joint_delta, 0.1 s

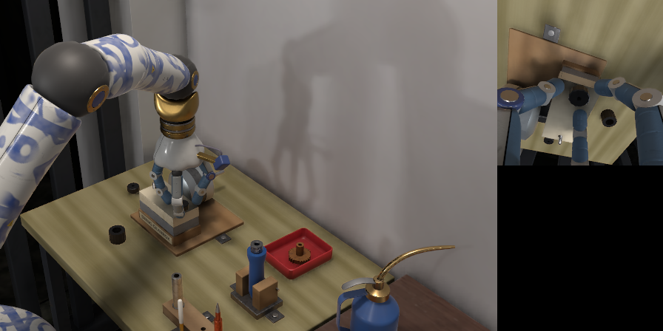R joints 5 38 36 91 -24 60 -136, 529 174 90, -1 0 -100, -99 10 1, 40, tips 0 -30 147, 23 13 146, -24 13 146. Torso joints 429. Base. Camera -39 -891 950, 47 70 -55, 83 -56 0

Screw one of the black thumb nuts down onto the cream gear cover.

R500500499500499500501498t500503500i499499500m501500500 B500500500
